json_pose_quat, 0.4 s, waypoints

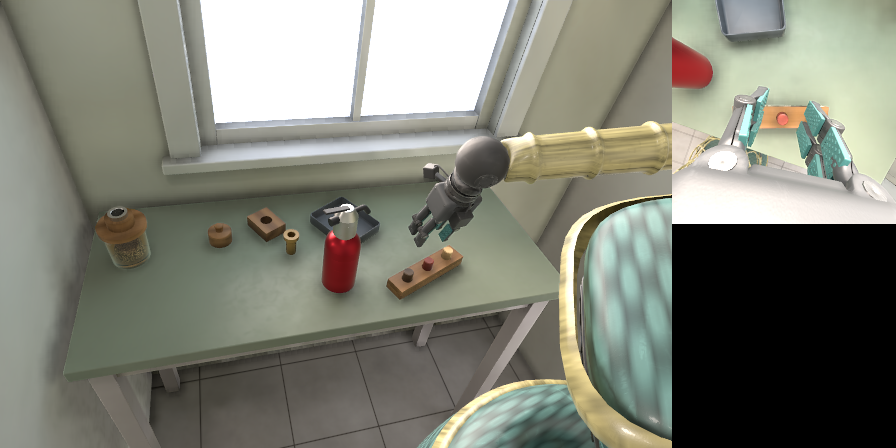R 557 -270 948, 30 -2 -95, -11 -99 -1, 49. Camera 76 260 1560, 63 -39 -67, -46 -88 8
{"arm": {"position": [0.557, -0.270, 0.948], "rotation": [0.004, 0.987, -0.056, 0.154], "gripper": 0.049}}

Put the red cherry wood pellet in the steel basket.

{"arm": {"position": [0.538, -0.276, 0.938], "rotation": [0.007, 0.987, -0.056, 0.150]}}
